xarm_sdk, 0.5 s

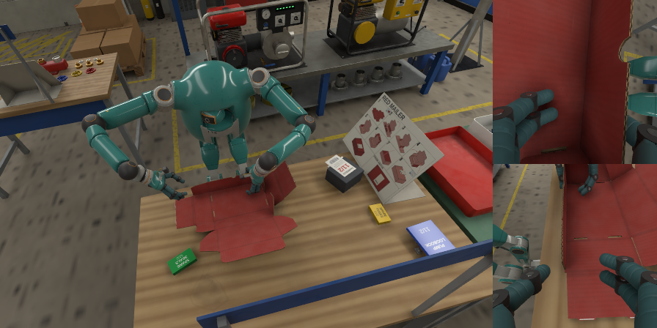R 470 -220 902, -1 70 -71, 100 1 0, 60, tips 0 -39 145, 12 38 146, -12 38 146. L 469 70 830, -32 -33 -89, -93 -5 36, 47, tips 0 34 145, 12 -33 147, -12 -28 144. Base. Camera 1245 -23 1812, -67 8 -73, 20 98 -8
right.set_servo_cartesian([470.2, -219.5, 902.0, -179.7, -44.7, 90.5])
right.set_gripper_position(401)
right.move_thumb(0.0, -38.9, 145.4)
right.move_index(11.5, 37.6, 146.5)
right.move_middle(-11.5, 37.9, 146.4)
left.set_servo_cartesian([469.5, 69.7, 829.9, 158.1, -16.8, -80.6])
left.set_gripper_position(320)
left.move_thumb(0.0, 33.8, 145.4)
left.move_index(11.5, -33.4, 147.1)
left.move_middle(-11.5, -28.0, 144.5)
base.move(0.0, 0.0, 0.0)

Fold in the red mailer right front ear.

right.set_servo_cartesian([480.9, -193.4, 858.0, -179.8, -47.7, 90.6])
right.set_gripper_position(402)
right.move_thumb(0.0, -38.5, 146.1)
right.move_index(11.5, 37.7, 146.5)
right.move_middle(-11.5, 38.3, 146.4)
left.set_servo_cartesian([467.6, 70.2, 810.8, 155.5, -16.6, -79.8])
left.set_gripper_position(366)
left.move_thumb(0.0, 24.0, 143.7)
left.move_middle(-11.5, -62.0, 146.5)
base.move(0.1, 0.0, 0.0)
